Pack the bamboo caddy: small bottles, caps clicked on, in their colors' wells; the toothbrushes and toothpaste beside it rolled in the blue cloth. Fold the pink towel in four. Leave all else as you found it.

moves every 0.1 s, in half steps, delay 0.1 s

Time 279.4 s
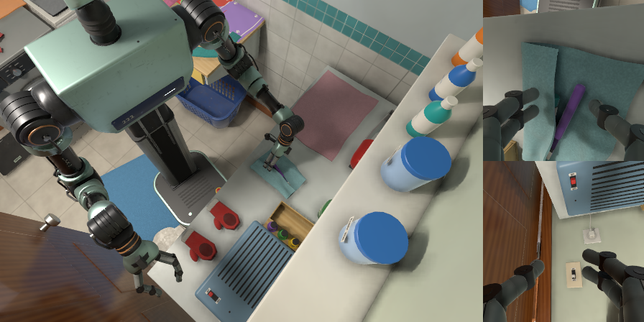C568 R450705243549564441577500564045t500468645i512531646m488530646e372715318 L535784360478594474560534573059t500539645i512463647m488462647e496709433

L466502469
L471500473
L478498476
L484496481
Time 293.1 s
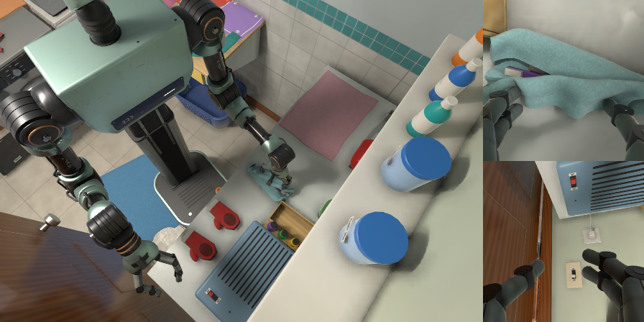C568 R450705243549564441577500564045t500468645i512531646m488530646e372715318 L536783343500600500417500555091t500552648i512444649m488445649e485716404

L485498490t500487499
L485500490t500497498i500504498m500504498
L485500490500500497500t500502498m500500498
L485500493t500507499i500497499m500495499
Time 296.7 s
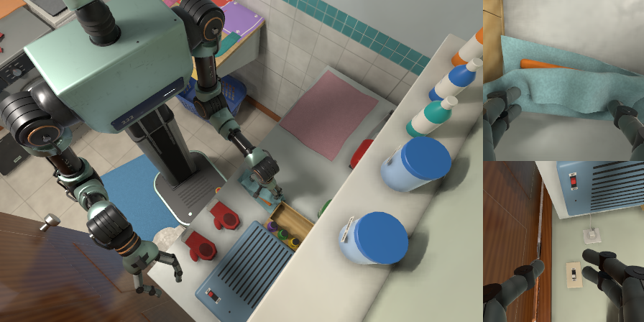C568 R450705243549564441577500564045t500468645i512531646m488530646e372715318 L526782332506600501418504558109t500565646i512439647m488438647e472715393

L507462511498526506500t500501500i500498500m500499500
L508466512498526506500t500501500
L508470515497526503500t500498500i500501500m500501500
L510474516496528502500
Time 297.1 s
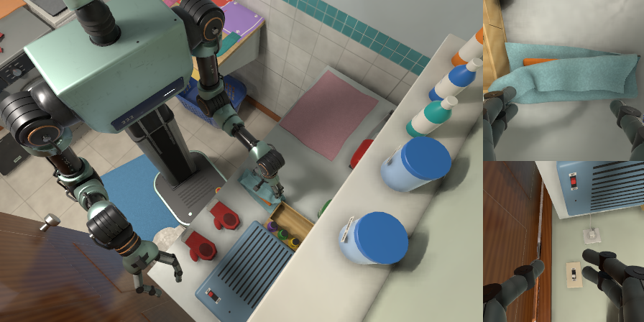C568 R450705243549564441577500564045t500468645i512531646m488530646e372715318 L527774334502600499430502572113t500566646i512435647m488436647e475716396

L510478519497528503500t500498500i500502500m500502500
L510480519496528505500t500496501m500502501
L512482520495528503500t500498500m500502500
L512482523496528502500t500496501i500502501m500503501
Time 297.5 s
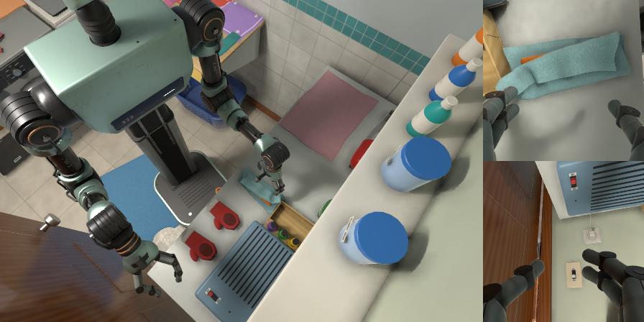C568 R450705243549564441577500564045t500468645i512531646m488530646e372715318 L529770337499600495447503585108t500563646i512437647m488438647e478716400

L511484525496526502500t500489501i500509501m500509501
L512486526497526503500t500500499i500500499m500499500
L515488526497526503500t500495500i500504500m500504500
L515492526496524502500t500504499i500499499m500499499
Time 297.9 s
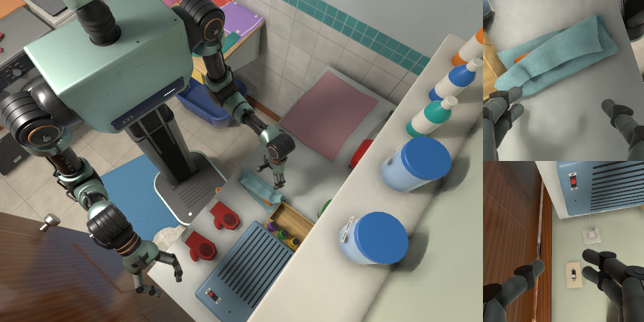C568 R450705243549564441577500564045t500468645i512531646m488530646e372715318 L532767342496600493465505594098t500557646i512442647m488442648e483716407

L512496523496522502500t500498500i500503500m500502499
L509496521497518503500t500502499i500500499m500499499
L506496515499512502500
L504498508
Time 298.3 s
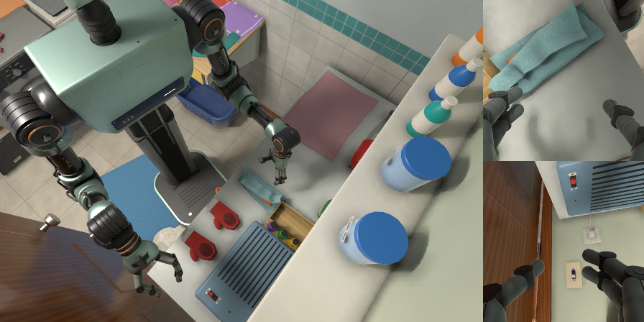C568 R450705243549564441577500564045t500468645i512531646m488530646e372715318 L535766347493599492480507598097t500557646i512443647m488443647e489715413

L500498503500502500500
hold
hold
L495500493500508500500
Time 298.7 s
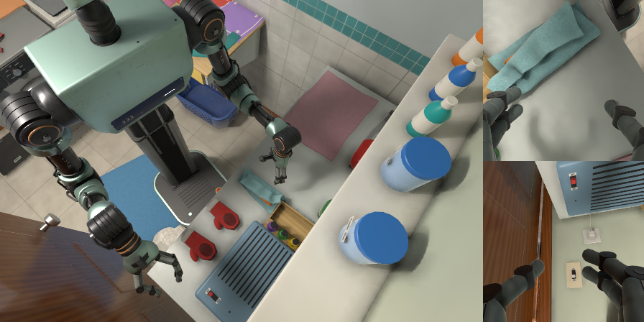C568 R450705243549564441577500564045t500468645i512531646m488530646e372715318 L535766347493599492481507598100t500559645i512442646m488442647e490715414

L489500485500516497500
L484500476500524497500
L481502473503528497500
L479504472503532497500
